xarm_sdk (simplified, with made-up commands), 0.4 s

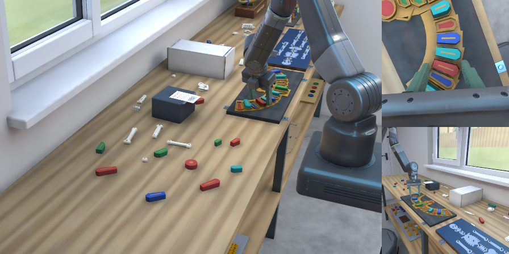R 386 -332 42, -9 -33 -94, -95 31 -2, 56. Base. Camera 35 1392 833, 30 -83 -47, -94 -35 3
arm.set_servo_cartesian([385.6, -332.0, 41.6, -179.0, -20.2, -108.2])
arm.set_gripper_position(434)
base.move(0.0, 0.0, 0.0)

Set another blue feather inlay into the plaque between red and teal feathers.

arm.set_servo_cartesian([397.2, -273.3, 84.2, -179.9, -19.4, -106.1])
arm.set_gripper_position(511)
